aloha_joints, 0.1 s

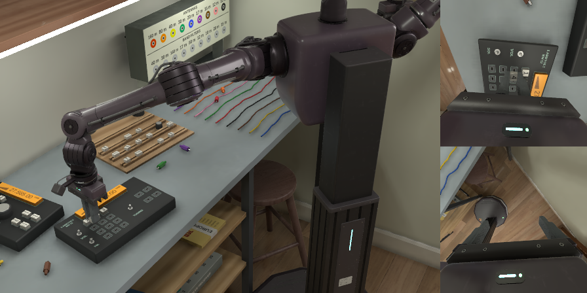R joints 16 135 -6 125 -72 43 123, 325 -393 329, 0 0 -100, 0 -100 0, 110. L joints 74 128 -108 72 -64 19 -22, -13 728 84, 0 0 -100, 85 53 0, 15. Torso joints 805. Base. Camera -1244 736 1038, 81 -25 -53, -31 -95 -3
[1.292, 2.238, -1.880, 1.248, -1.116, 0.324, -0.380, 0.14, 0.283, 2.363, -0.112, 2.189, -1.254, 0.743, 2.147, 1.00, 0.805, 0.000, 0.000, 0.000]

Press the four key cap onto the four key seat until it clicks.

[1.299, 2.233, -1.891, 1.244, -1.109, 0.322, -0.377, 0.00, 0.283, 2.363, -0.112, 2.189, -1.254, 0.742, 2.147, 1.00, 0.805, 0.000, 0.000, 0.000]
